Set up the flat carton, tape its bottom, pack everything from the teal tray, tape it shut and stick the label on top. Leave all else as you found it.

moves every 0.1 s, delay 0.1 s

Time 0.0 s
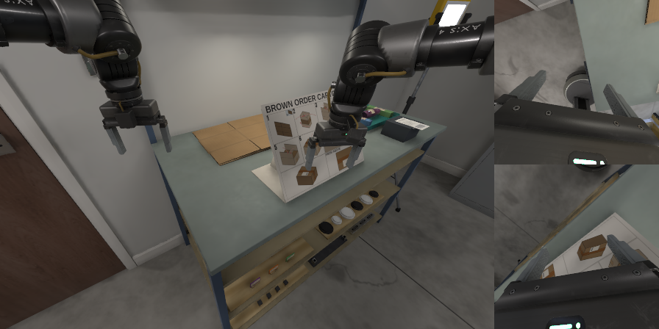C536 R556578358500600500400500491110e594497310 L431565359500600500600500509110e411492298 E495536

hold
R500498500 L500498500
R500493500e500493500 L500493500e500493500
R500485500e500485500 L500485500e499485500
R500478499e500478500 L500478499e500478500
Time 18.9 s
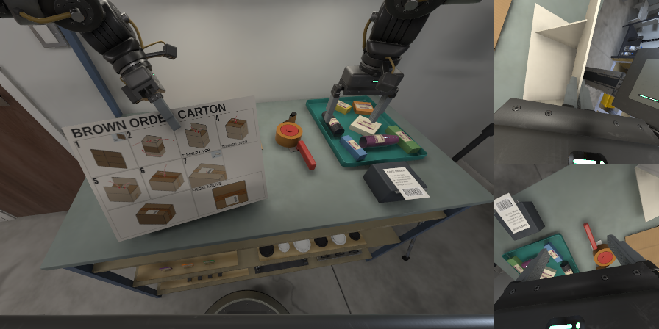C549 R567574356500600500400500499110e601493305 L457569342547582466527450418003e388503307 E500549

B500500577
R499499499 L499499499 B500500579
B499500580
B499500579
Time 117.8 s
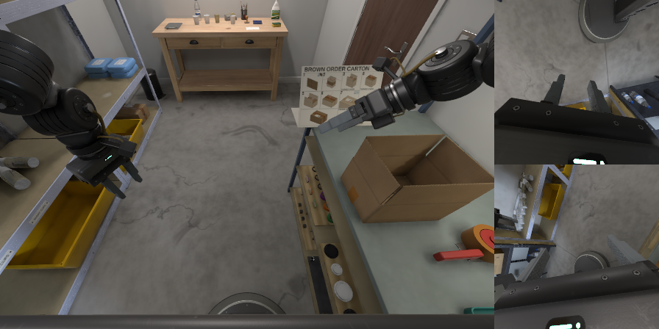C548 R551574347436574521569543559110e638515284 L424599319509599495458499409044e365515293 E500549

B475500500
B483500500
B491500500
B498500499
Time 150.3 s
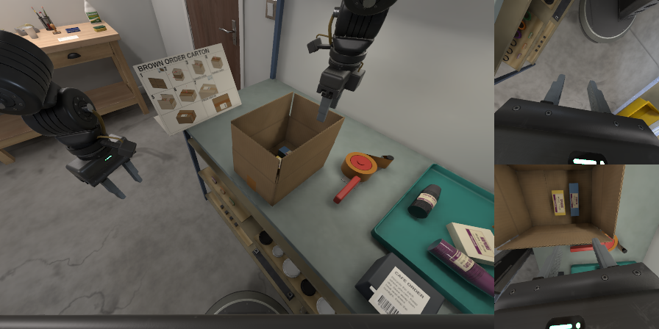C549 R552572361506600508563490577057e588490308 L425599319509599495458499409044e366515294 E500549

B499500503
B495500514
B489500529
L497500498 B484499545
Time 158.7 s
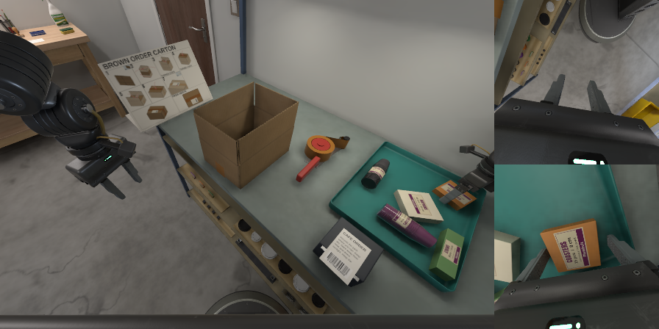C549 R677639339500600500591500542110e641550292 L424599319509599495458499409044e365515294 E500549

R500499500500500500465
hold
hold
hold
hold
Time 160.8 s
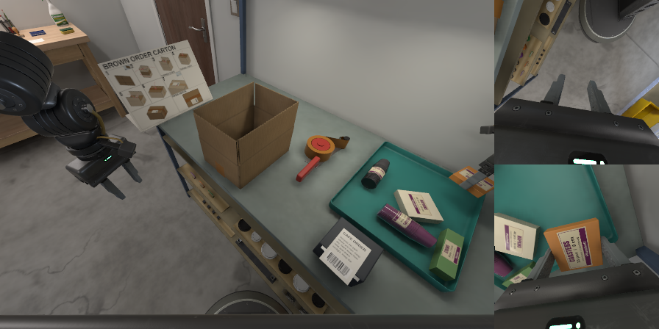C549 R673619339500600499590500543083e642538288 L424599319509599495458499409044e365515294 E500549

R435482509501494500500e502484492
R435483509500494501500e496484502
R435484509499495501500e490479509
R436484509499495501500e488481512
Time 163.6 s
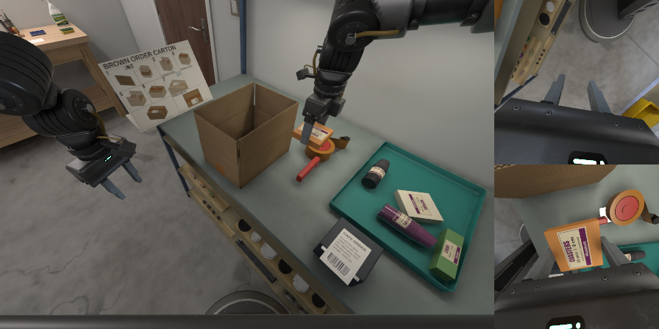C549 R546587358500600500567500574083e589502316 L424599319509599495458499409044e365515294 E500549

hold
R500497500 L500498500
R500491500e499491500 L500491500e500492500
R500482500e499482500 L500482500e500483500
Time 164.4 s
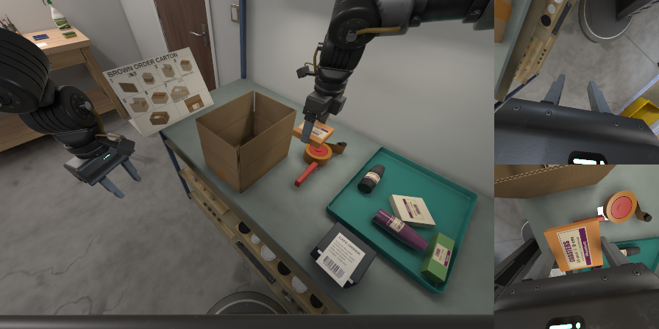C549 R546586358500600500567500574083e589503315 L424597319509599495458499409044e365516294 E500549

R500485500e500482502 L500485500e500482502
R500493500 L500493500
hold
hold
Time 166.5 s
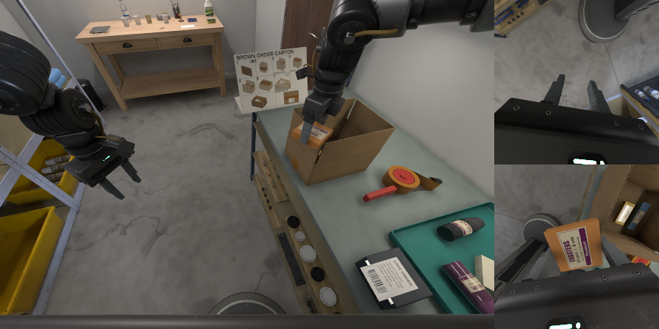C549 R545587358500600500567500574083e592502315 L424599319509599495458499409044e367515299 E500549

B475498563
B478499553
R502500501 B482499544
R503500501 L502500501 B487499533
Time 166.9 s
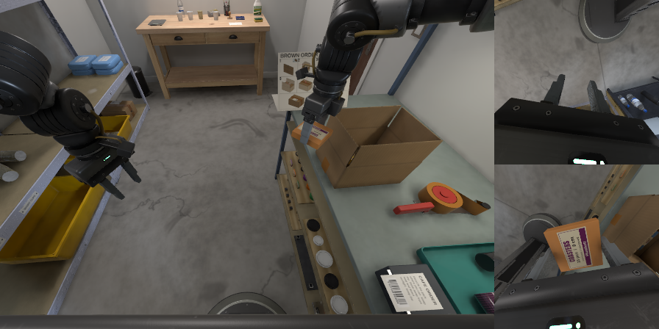C548 R545587358500600500567500574083e591502316 L424599319510599495458500409044e366515297 E500549

B492499522
R502501501 L502500502 B497500509
R502501501 B504500502
L502500502 B515500500
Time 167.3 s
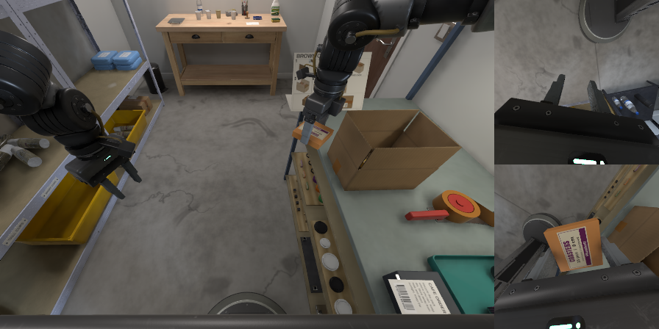C548 R546587358500600500567500574083e590502316 L424599319509599495458500409044e365515294 E500549

B527500500
B538500501
B547500501
B555500501
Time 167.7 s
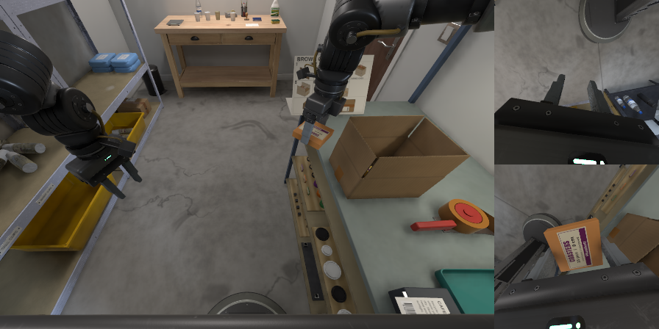C548 R546587358500600500567500574083e590502316 L424598319509599495458500409044e365515295 E500549

B561500501
B565500502
B567500502
B567500501
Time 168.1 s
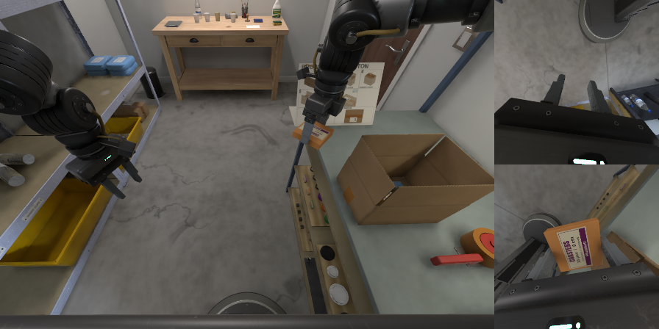C549 R546587358500600500567500574083e589502312 L424598319509599495458499409044e365515291 E500549

B565500501
B562500501
B555500501
B547500500
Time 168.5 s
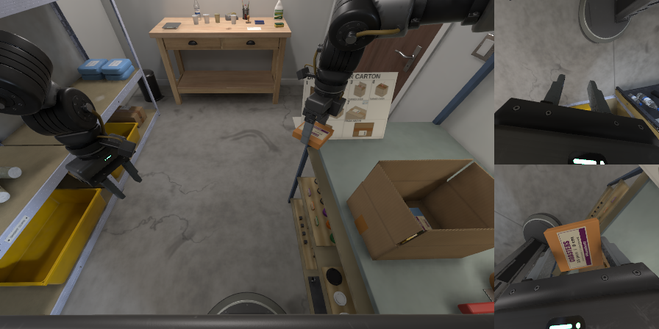C549 R546587357500600500567500574083e590502312 L424599319509599495458499409044e365515290 E500549

B536500500
B525500500
B514500501
B505500498
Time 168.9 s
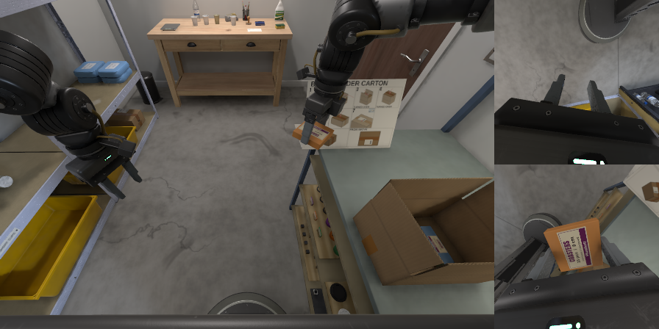C549 R546587357500600499567501574083e589502314 L424599319509599495458499409044e365515292 E500549

B501500492
B502500482
B503500472
R503501502500501500500 L502500503 B505500464
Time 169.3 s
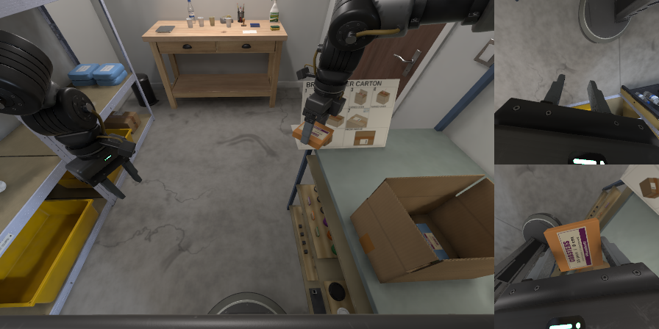C548 R546587358500600500567500574083e589502317 L424599319510599495458500409044e365515294 E500549

B507499456
B508499448
B508499442
R501500499 L501500499 B509499436
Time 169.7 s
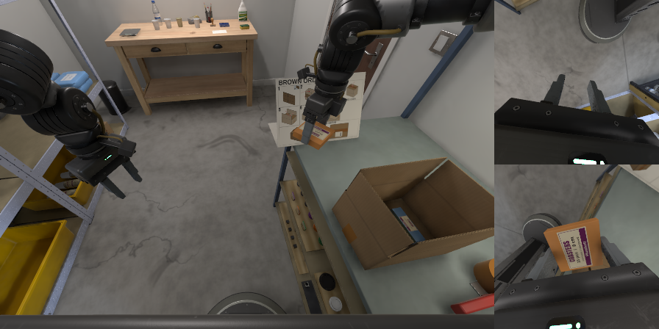C549 R546587357500600500568500574083e588502317 L424599319509599495458499409044e364515291 E500549

B511499430
L502500501 B512499425
B512499421
B512499419
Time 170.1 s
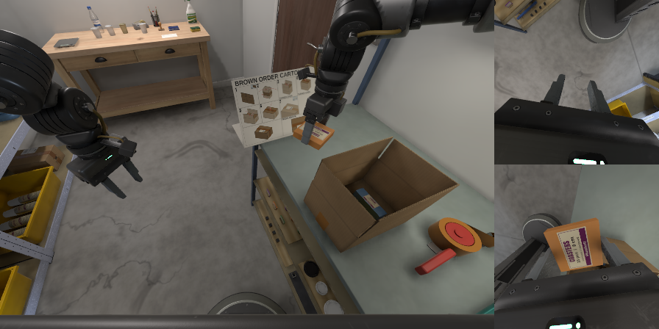C549 R546587358500600500568500574083e587502317 L425599319509599495458499409044e364515290 E500549

R501499498 B512499417
B513499416
R501499499 B513499417
B512499417
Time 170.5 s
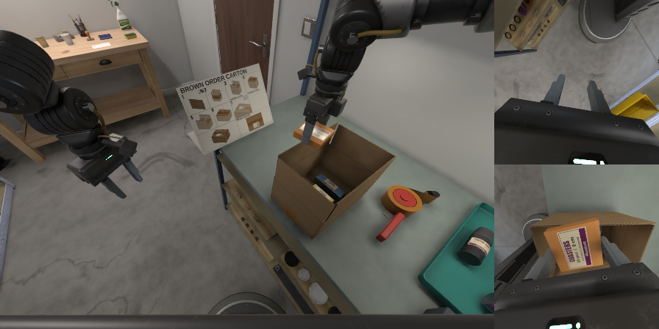C549 R546587357500600500568500574083e587502318 L425599319509599495458499409044e363515290 E500549

B512499420
B512499424
B511499427
B510499432
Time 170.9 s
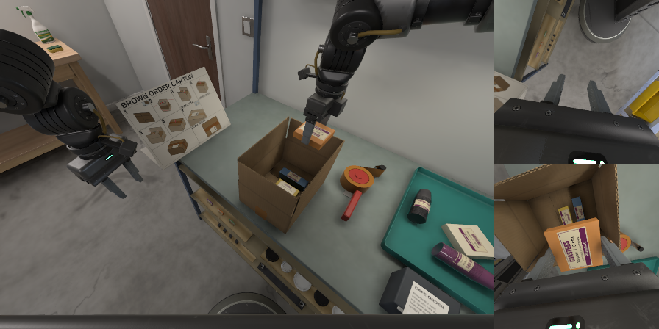C549 R546587357500600500568500574083e587502317 L425599319509599495458499409044e364515290 E500549

B509499438
R499499499 B508499445
L499500499 B507499453
B506499461
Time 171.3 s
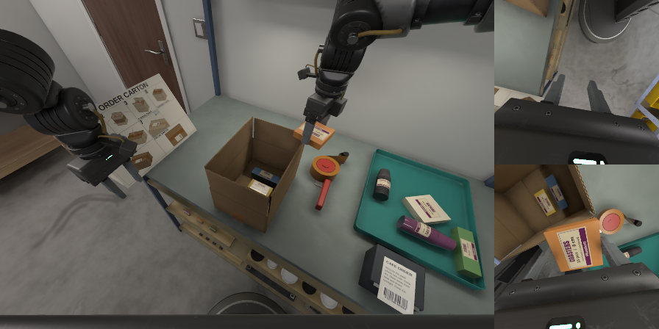C549 R546587357500600500568500574083e590502315 L425599319509599495458499409044e365515294 E500549

R499499500 B504499470
B503499478
L499499498 B502499487
R498499499 L498499498
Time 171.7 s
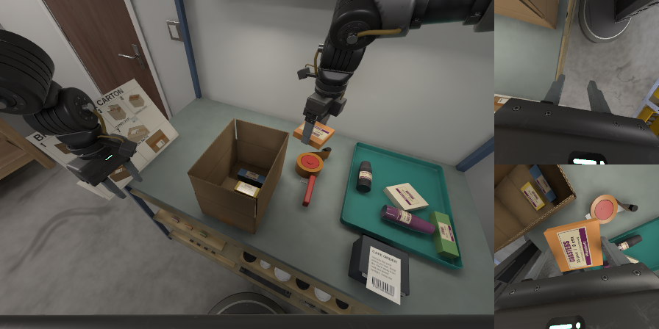C549 R546587358500600500568500574083e590502315 L424599319509599495458499409044e365515294 E500549

L498500499
hold
hold
hold
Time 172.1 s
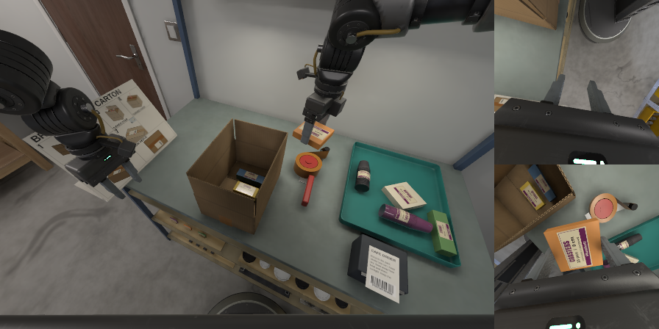C549 R546587358500600500568500574083e590502316 L424599319509599495458499409044e365515294 E500549

R480503504500497500500 B500500500
R459505508500494500500
R446504510500491500500
R445502510500491500500
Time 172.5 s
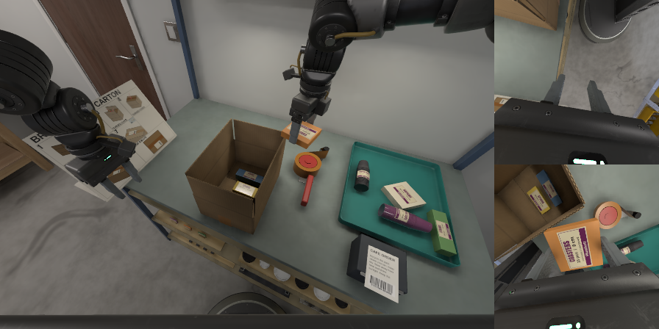C549 R535588360500600500564500577083e582502318 L424598319509599495458499409044e364515294 E500549

R447502510500491500500
R450505509500490500500
R454514509501490500500
R458525508501490500500
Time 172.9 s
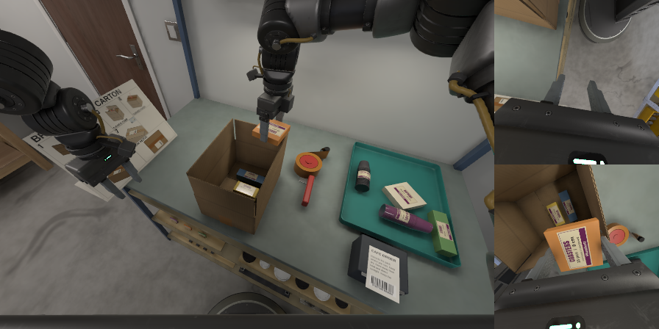C549 R514590364500600499552500585083e561505322 L424599319509599495458499409044e365515294 E500549

R469538506501491501500
R481546504500493501500
R493551502500496501500
R499553501
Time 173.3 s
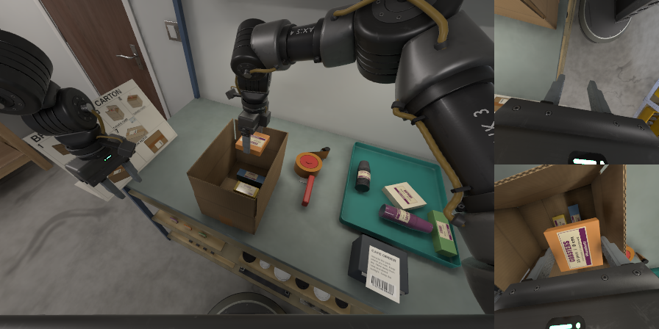C549 R503606366500600499542500591083e548515325 L424599319509599495458499409044e366515294 E500549

R501553500
R500552500
R499553500
R500550500
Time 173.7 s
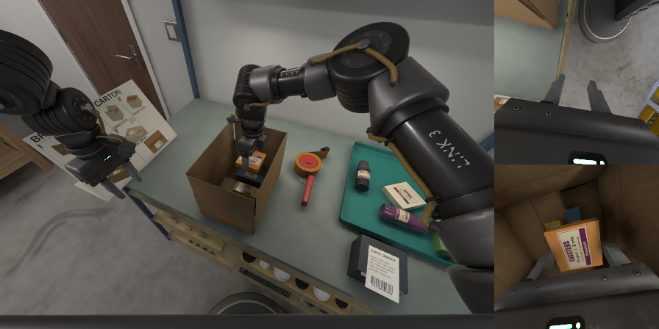C549 R502628366500600499542501591083e546530329 L424599319509599495458499409044e365515294 E500549

R501543499
R501531500e498526502
R501521500e499519501
R500515499500500500514e498514499
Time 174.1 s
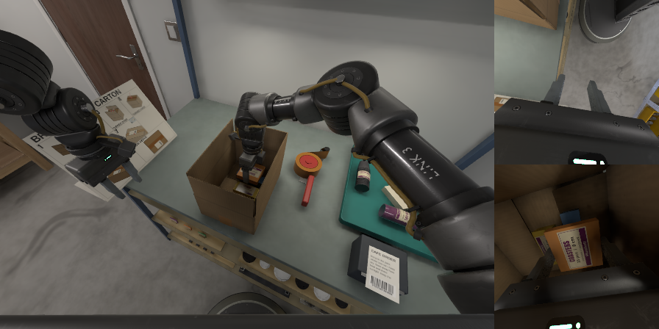C549 R502644366500600500542501591083e544544330 L424599319509599495458499409044e365515294 E500549

R500508500
hold
hold
hold
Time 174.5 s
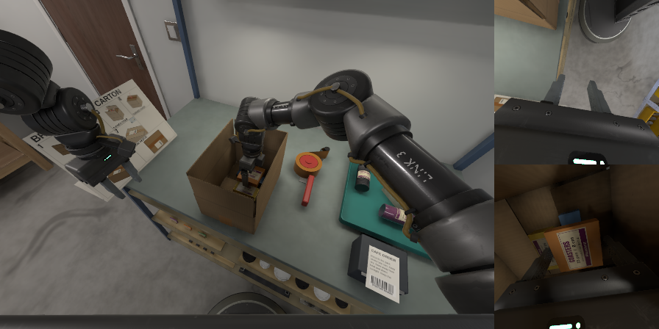C549 R502647366500600500541500591097e544547330 L424599319509599495458499409044e365515294 E500549

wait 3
R501500499
hold
R501500500
R501500500
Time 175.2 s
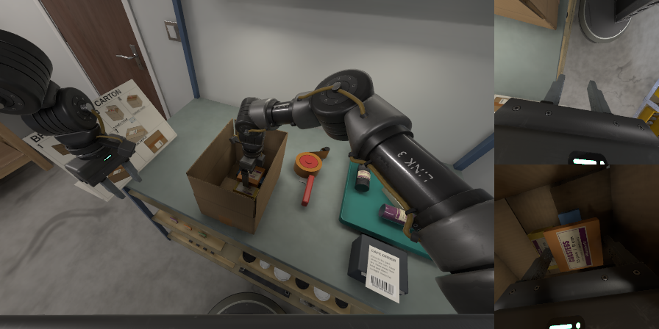C549 R503647366500600500541500591097e544547330 L424599319509599495458499409044e365515294 E500549

hold
hold
R500477500500500500497
R500455500500500500496
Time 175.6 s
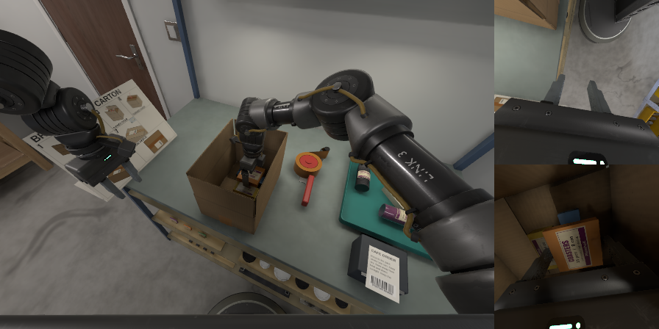C549 R503647366500600499541501591097e544547330 L424599319509599495458499409044e365515294 E500549

R500442500
R500443498500500500497
R500443500
R501444500
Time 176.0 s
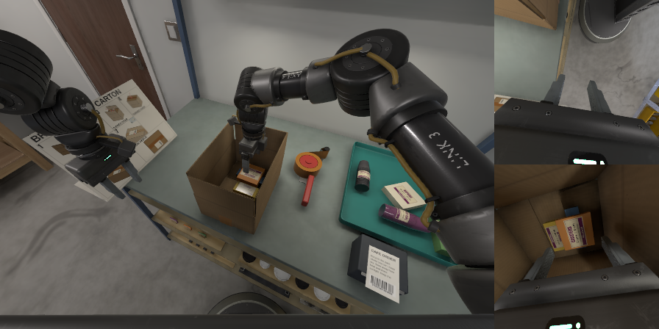C549 R503624366499600500542500591090e548532330 L424598319509599495458499409044e365515294 E500549

R502444499
R506445498500500499496
R516449494
R528456490
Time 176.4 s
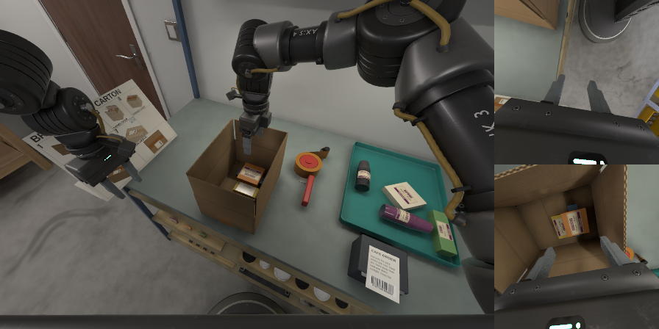C549 R504601365500600501542499591086e550517326 L424599319509599495458499409044e365515294 E500549

R540471487
R550484485499500500496
R554496483
R553502482499501500497
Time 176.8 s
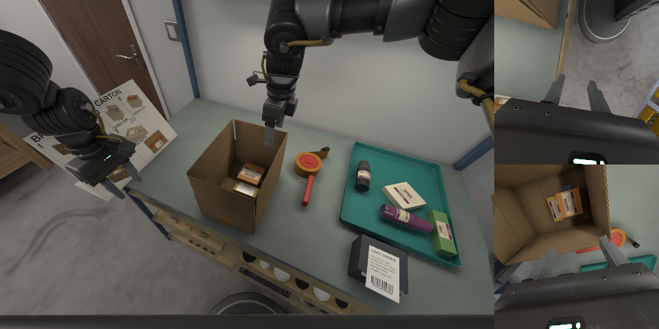C549 R521590360500600501542499591082e566506322 L424598319509599495458499409044e365515294 E500549

R552508482
R551510483e551501488
R552514483e550504486
R551517483500501500496e547508486
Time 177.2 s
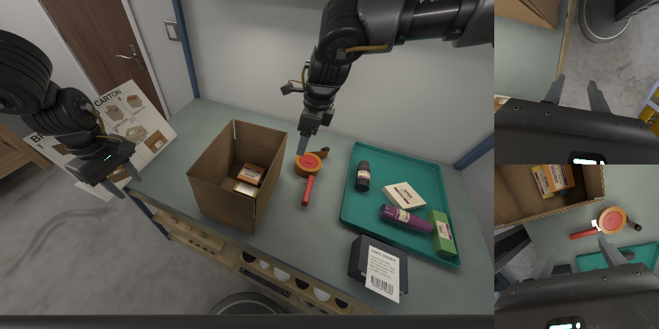C549 R543594353500600500542500591079e588506318 L424599319509599495458499409044e365515294 E500549

R551520483e546511485
R549520483
R549521483
R548521483500501500495
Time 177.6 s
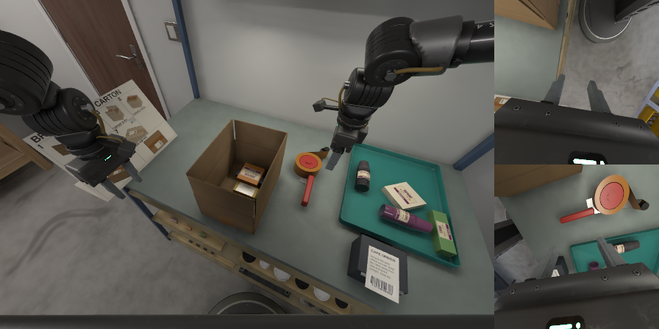C549 R563602346500600500543500590075e608510312 L424599319509599495458499409044e365515294 E500549

R549521484
R549521483
R550522483
R549522483e533515472
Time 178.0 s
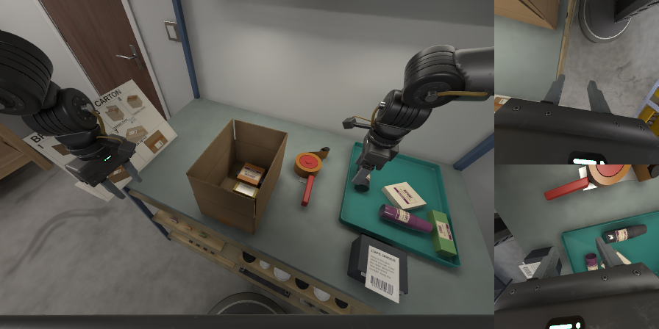C549 R584611339499600500544500590070e625518303 L424599319509599495458499409044e365515294 E500549

R549521483
R549520483500501500500
R549521484
R549522484e527527468
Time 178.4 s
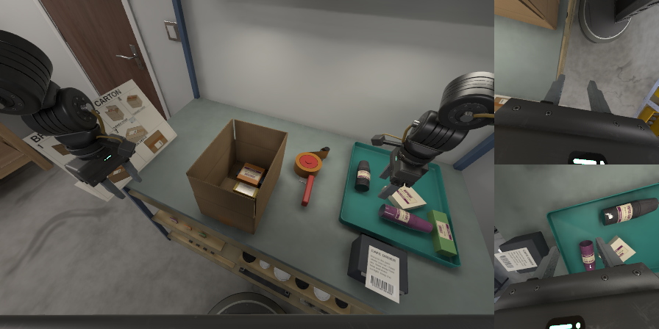C549 R604619332499600500545500590070e638525290 L424599319509599495458499409044e365515294 E500549

R550522483500501499500
R550521483
R548520484
R545519484e514521472
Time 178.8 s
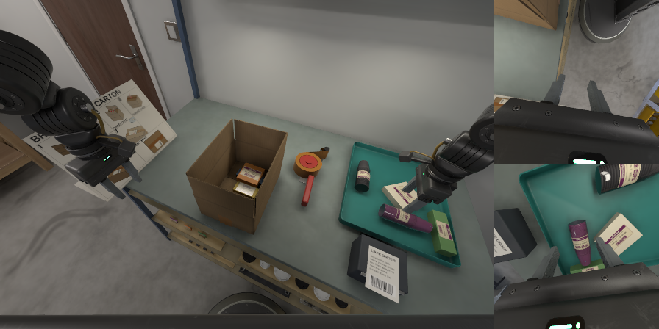C549 R626629325499600500545500589070e650537274 L424599319509599495458499409044e365515294 E500549

R529513489e509514481
R512505496e502507495
R501500501
hold
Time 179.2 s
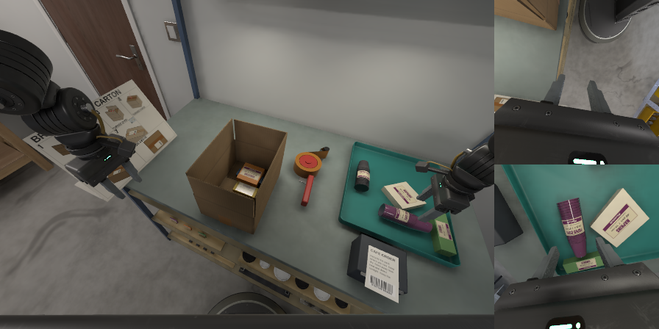C549 R634633322499600500545500589070e652541269 L424599319509599495458499409044e365515294 E500549

hold
hold
R497517501500501500500
R494533502e497514511
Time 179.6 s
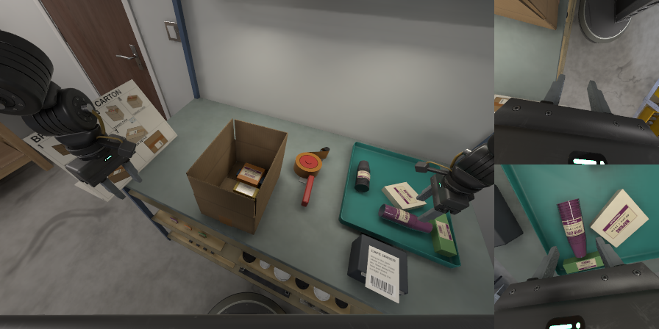C549 R634633322500600501545500589070e653541269 L424599319509599495458499409044e365515294 E500549

R495539501e497520511
R498531500e498518506
R497518495500500500500e500510501
R495506490e502505495
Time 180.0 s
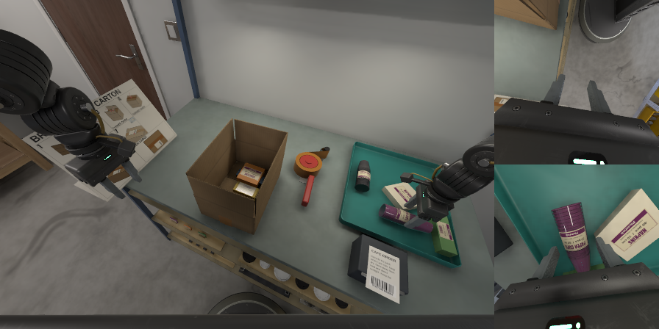C549 R632647322500600500546500589070e651547273 L424598319509599495458499409044e365515294 E500549

R494500488
R495500490
R497507495
R499515498
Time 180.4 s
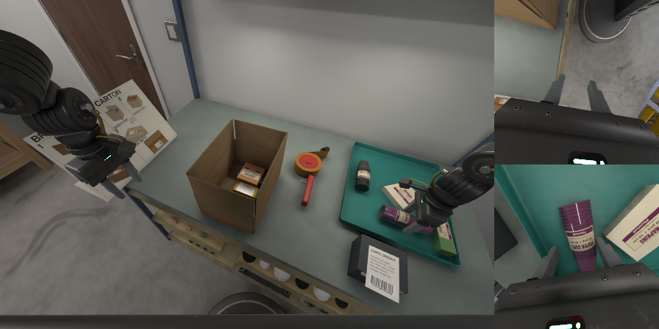C549 R630649318500600500546500589070e652549271 L424599319509599495458499409044e365515294 E500549

R500518500
R500516500
R500509500
hold
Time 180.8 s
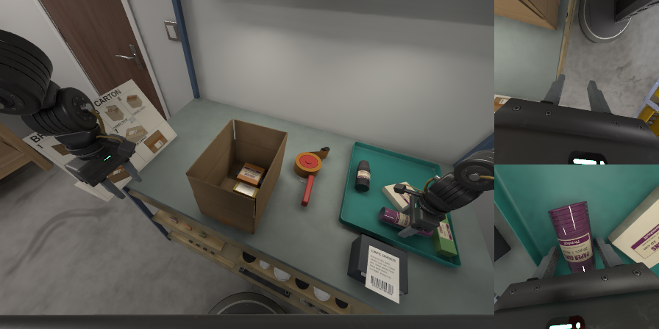C549 R630655318500600500546500589070e651550272 L424599319509599495458499409044e365515294 E500549

hold
R500500500500500500470
hold
hold
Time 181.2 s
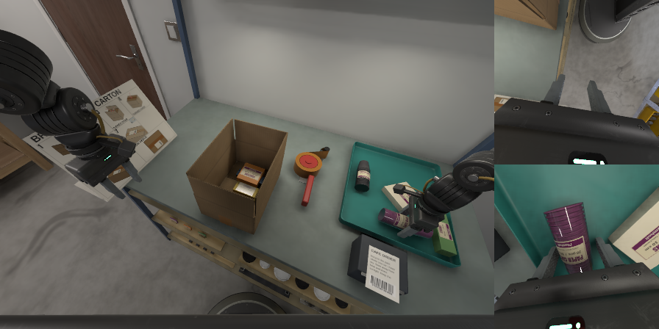C549 R630655318500600500546500589070e651551273 L424599319509599495458499409044e365515294 E500549

hold
hold
hold
R500498499
R500491499
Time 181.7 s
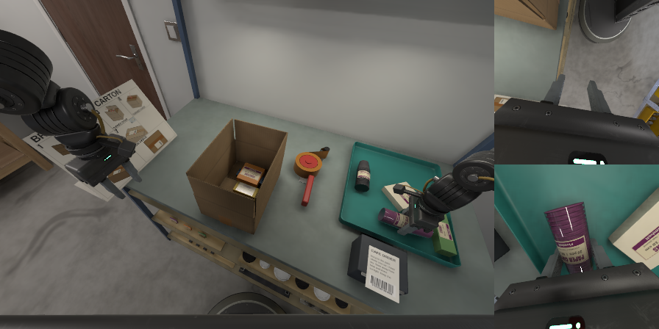C549 R630655318500600500546500589049e651551273 L424599319509599495458499409044e365515294 E500549

R500481500
R500471500
R500463500
R499464500
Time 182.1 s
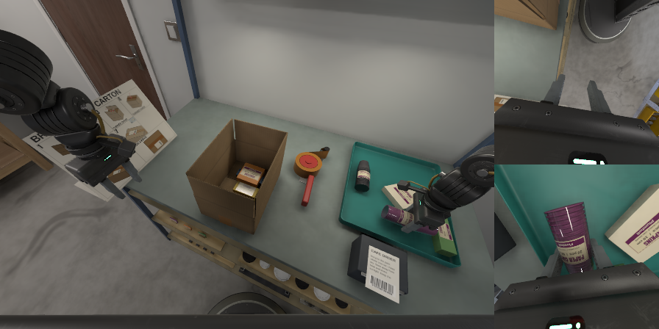C549 R630648318500600500546500589049e652549270 L424599319509599495458499409044e365515294 E500549

R500469500
R500482500
R500493500
hold
